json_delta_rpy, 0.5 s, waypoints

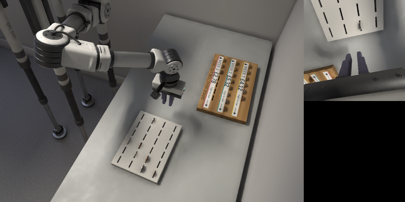R 622 -95 84, 0 1 -100, -99 -14 0, 16. Base. Camera 897 -682 978, -30 51 -81, 86 51 0

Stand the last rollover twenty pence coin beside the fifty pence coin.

{"arm": {"position": {"x": -23.3, "y": -66.5, "z": -28.0}, "rotation": {"roll": -0.2, "pitch": 0.4, "yaw": -1.4}}, "base": {"forward": -0.3, "left": -0.9, "turn_left": -0.1}}
